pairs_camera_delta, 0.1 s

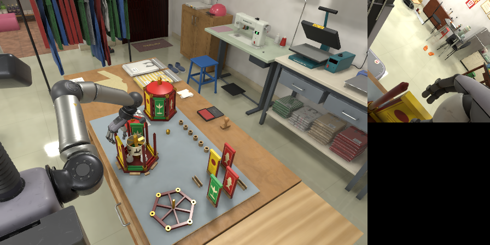R -294 76 1072, -5 78 63, -85 30 -44, 35, tips 12 16 104, 20 63 105, 5 63 105, -8 34 55. Base. Camera 931, 5 -77 -63

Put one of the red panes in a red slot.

position x=+17 y=-30 z=-25 rotation rx=-0.3 ry=+4.2 rz=+3.5 grip=-8 thumb thumb_x=+1 thumb_y=+8 thumb_z=-1 index index_x=+0 index_y=-3 index_z=+0 middle middle_x=+0 middle_y=-4 middle_z=-1 ring ring_x=+0 ring_y=+0 ring_z=-1 | base forward=+0 left=+0 turn_left=+0.0
